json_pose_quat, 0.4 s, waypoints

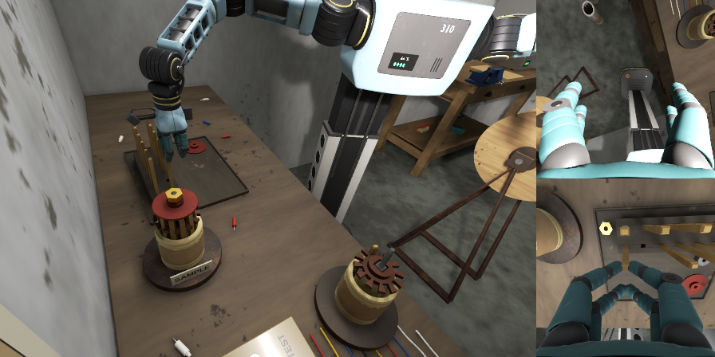R 236 -627 980, 0 0 -100, -89 -45 0, 5, tips 19 -11 131, 19 10 131, -19 6 130, -19 -6 130. L 421 150 1259, 0 0 -100, 0 -100 0, 112, tips 19 66 131, 19 -66 131, -19 -66 131, -19 66 131. Base. Camera 819 -469 1390, -76 13 -63, 7 99 11
{"right": {"position": [0.236, -0.627, 0.980], "rotation": [0.001, -0.852, 0.523, 0.000], "gripper": 0.005, "thumb": [0.019, -0.011, 0.131], "index": [0.019, 0.010, 0.131], "middle": [-0.019, 0.006, 0.130], "ring": [-0.019, -0.006, 0.130]}, "left": {"position": [0.421, 0.150, 1.259], "rotation": [0.001, 1.000, 0.000, 0.002], "gripper": 0.112, "thumb": [0.019, 0.066, 0.131], "index": [0.019, -0.066, 0.131], "middle": [-0.019, -0.066, 0.131], "ring": [-0.019, 0.066, 0.131]}, "base": [0.000, 0.000, 0.000]}

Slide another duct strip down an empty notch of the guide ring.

{"right": {"position": [0.236, -0.627, 1.025], "gripper": 0.000, "thumb": [0.019, 0.002, 0.124], "index": [0.019, -0.011, 0.119], "middle": [-0.019, -0.014, 0.119], "ring": [-0.019, 0.014, 0.119]}}
